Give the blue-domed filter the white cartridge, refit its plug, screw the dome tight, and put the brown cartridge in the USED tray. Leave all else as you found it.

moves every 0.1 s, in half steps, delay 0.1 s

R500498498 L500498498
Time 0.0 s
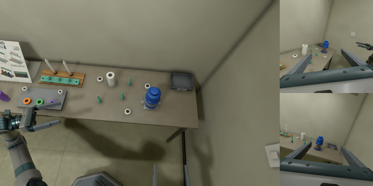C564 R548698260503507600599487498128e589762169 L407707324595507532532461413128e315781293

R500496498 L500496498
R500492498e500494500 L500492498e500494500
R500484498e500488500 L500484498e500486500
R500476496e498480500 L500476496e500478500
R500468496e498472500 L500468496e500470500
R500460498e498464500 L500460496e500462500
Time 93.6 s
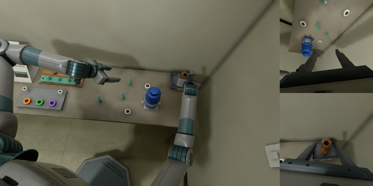C564 R593726399521564574596499474086e560694266 L477693377549576541439496579080e360642365

R497434486
R497448488
R499468492
R499482494
hold
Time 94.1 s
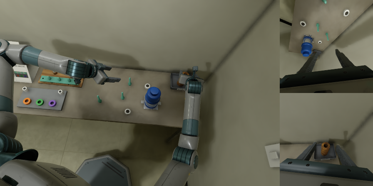C564 R592713396520564574597500474086e564691265 L476693377549577541439496579080e360642365

hold
hold
hold
hold
hold
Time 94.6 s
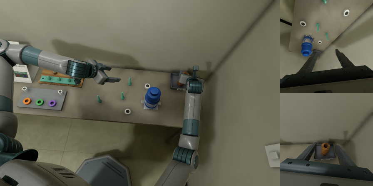C564 R592712396520564574597500474086e564691265 L476693377549576541439496579080e360642365

hold
hold
hold
hold
hold
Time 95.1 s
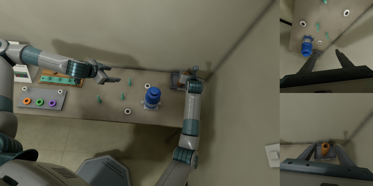C564 R592712396520564574597500474086e564691265 L476693377549576541439496579080e360642365

done
